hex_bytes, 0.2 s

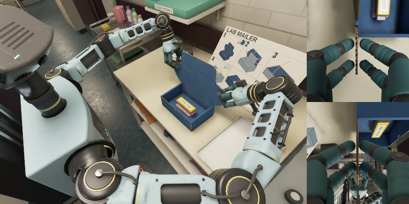R 200 508 451, -43 67 61, -82 0 -57, 4, tips 19 -11 131, 19 10 131, -19 11 131, -19 -11 131. L 34 494 689, 19 94 -29, -82 -1 -57, 7, tips 19 10 131, 19 -13 131, -19 -13 131, -19 10 131. Base. Camera 673, -13 73 67, 98 17 0

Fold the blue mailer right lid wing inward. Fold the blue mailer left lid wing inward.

800800800800800800FFF8008218008007CE8008007DA801800826802800800800800800800FFF8007E08028008288008008288008007DA800800800800
